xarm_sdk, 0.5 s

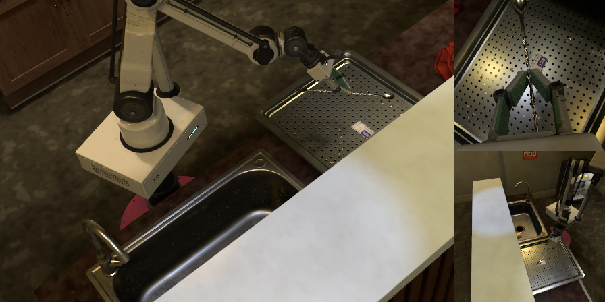R 626 353 410, 60 18 -78, 29 -96 0, 6. Camera 1257 -974 1941, -43 47 -77, 84 53 -14
arm.set_servo_cartesian([625.8, 352.6, 409.8, 179.8, -39.1, 17.1])
arm.set_gripper_position(39)

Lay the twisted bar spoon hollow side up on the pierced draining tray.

arm.set_servo_cartesian([619.0, 378.7, 298.9, 179.7, -38.7, 18.1])
arm.set_gripper_position(1)
